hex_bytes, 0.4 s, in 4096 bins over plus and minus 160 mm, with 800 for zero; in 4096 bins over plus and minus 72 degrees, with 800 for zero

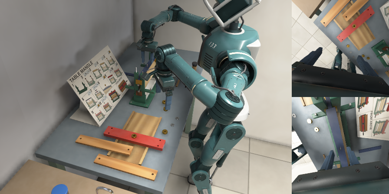R 9 732 1310, -1 100 0, -95 0 33, 40. L 71 647 842, -1 100 0, -27 0 96, 110. Base. Camera 952, 0 61 80, 100 0 0

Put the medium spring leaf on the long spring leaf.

6B79C57BF8077FB9C187D800800800800800800000800800800
